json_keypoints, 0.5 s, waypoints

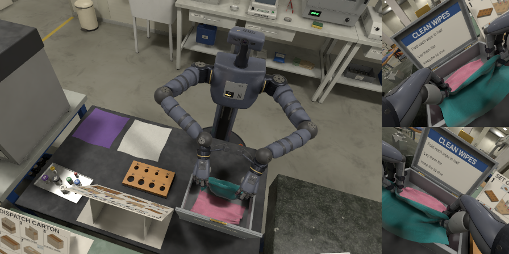R 679 -72 923, 10 17 -98, 99 -3 10, 0, tips 14 38 125, 22 50 126, 5 49 125, -13 47 122, -28 48 109. L 693 86 922, 7 -19 -98, -98 17 -10, 0, tips 12 -45 123, 22 -52 126, 4 -57 123, -12 -48 122, -28 -50 109. Base. Camera 1234 -109 2005, -63 -7 -77, -19 98 6
{"right": {"points": [666.2, -93.1, 1040.0, 668.6, -71.9, 921.5, 688.5, -72.4, 923.5], "thumb": [14.2, 37.5, 124.7], "index": [22.0, 50.3, 125.7], "middle": [5.0, 48.9, 125.4], "ring": [-12.8, 47.3, 121.9], "little": [-27.9, 48.5, 109.5]}, "left": {"points": [685.2, 108.0, 1039.8, 683.3, 87.4, 921.2, 702.9, 84.0, 923.1], "thumb": [11.7, -44.7, 123.3], "index": [22.4, -52.4, 126.3], "middle": [4.5, -56.8, 123.3], "ring": [-12.3, -48.5, 121.9], "little": [-27.9, -49.9, 109.5]}, "base": [0.0, 0.0, 0.000]}

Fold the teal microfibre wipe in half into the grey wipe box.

{"right": {"points": [693.9, -96.5, 1015.4, 698.5, -75.6, 896.9, 718.4, -76.1, 899.3], "thumb": [21.7, 83.6, 96.8], "index": [17.5, 22.6, 110.5], "middle": [4.9, 35.4, 117.8], "ring": [-12.8, 47.2, 121.9], "little": [-27.8, 48.5, 109.5]}, "left": {"points": [712.4, 105.3, 1016.0, 713.4, 84.0, 897.4, 733.0, 80.7, 899.9], "thumb": [21.5, -85.9, 95.9], "index": [17.6, -22.7, 110.6], "middle": [4.8, -48.2, 119.5], "ring": [-12.3, -48.3, 121.9], "little": [-27.7, -50.5, 109.4]}}
